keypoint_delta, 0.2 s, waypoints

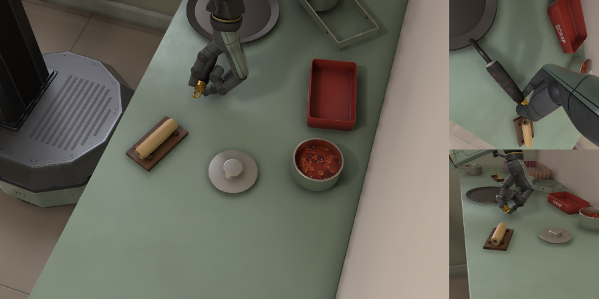R -46 1072 833, -65 71 -27, 76 62 -21, 8, tips 19 36 148, 21 74 150, 8 53 83, -13 49 73. Camera 1122, 0 85 53, 100 0 0

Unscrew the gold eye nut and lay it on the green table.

R483489503535530492527514495t502514496i502486495m500500496r500501497
